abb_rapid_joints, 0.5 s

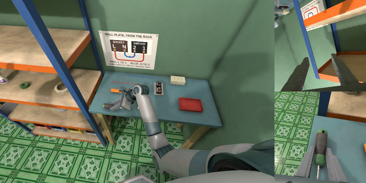R joints 16 -8 -2 96 31 -89 124, 620 -6 29, 30 63 -72, 91 -42 0, 30. L joints 44 78 -39 77 -11 68 -93, 620 494 462, 47 -88 0, 88 47 10, 60. Torso joints 802. Base. Head -17 49. Camera 129 -19 723, 62 -19 -76, -29 -96 0
T_ROB_R: MoveAbsJ [15.9,-7.7,-1.8,96.3,31.3,-89.3,123.6], vmax, fine, tool0;
T_ROB_R: g_MoveTo 30.1;
T_ROB_L: MoveAbsJ [43.6,78.1,-39.2,76.8,-11.0,67.7,-93.0], vmax, fine, tool0;
T_ROB_L: g_MoveTo 60.0;
Set_torso [801.7];
Set_base [0.0,0.0,0.0];
Set_head [-17.1,49.3];

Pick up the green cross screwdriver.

T_ROB_R: MoveAbsJ [16.7,-7.0,0.0,103.5,34.5,-95.6,125.5], vmax, fine, tool0;
T_ROB_R: g_MoveTo 0.0;
T_ROB_L: MoveAbsJ [34.5,74.6,-35.9,91.4,-12.9,62.0,-117.0], vmax, fine, tool0;
